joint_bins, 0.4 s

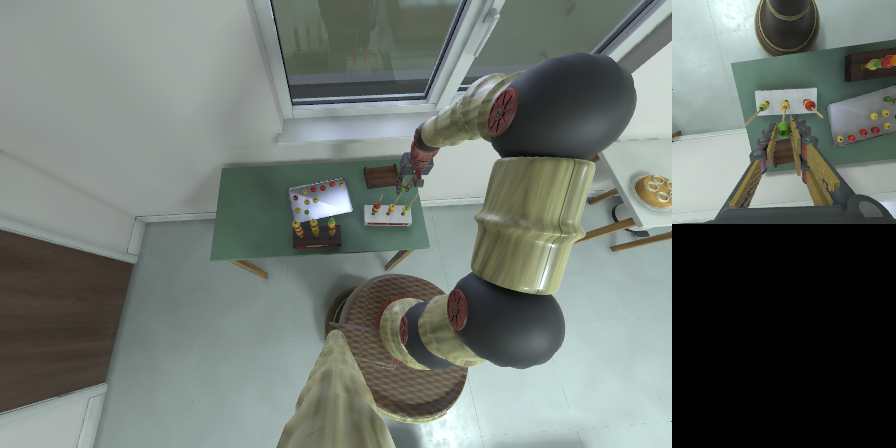R joints -4 9 38 100 0 33 -5, 523 34 290, 1 0 -100, -16 99 0, 21. Torso joints 378. Base. Camera 32 203 1083, 35 6 -93, 18 -98 0

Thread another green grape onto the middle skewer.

128 140 136 124 128 113 128 36 128 128 128 128
